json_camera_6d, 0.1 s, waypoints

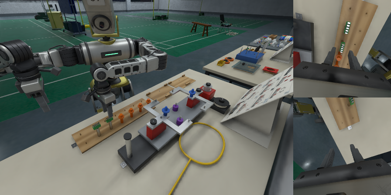R -400 29 527, 0 81 59, 54 49 -68, 50. L -187 71 638, -1 81 58, -68 -43 59, 40. Base. Camera 559, 1 -81 -58
{"right": {"position": [-0.400, 0.029, 0.527], "rotation": [0.839, -0.316, 0.443, 0.544, 0.494, -0.678], "gripper": 0.050}, "left": {"position": [-0.187, 0.071, 0.638], "rotation": [-0.729, 0.391, -0.561, -0.684, -0.434, 0.586], "gripper": 0.040}, "base": [0.000, 0.000, 0.000]}

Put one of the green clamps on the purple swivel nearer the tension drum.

{"right": {"position": [-0.399, 0.028, 0.528], "rotation": [0.838, -0.309, 0.449, 0.545, 0.499, -0.674], "gripper": 0.050}, "left": {"position": [-0.187, 0.079, 0.645], "rotation": [-0.730, 0.390, -0.561, -0.683, -0.435, 0.587], "gripper": 0.040}, "base": [0.000, 0.000, 0.000]}
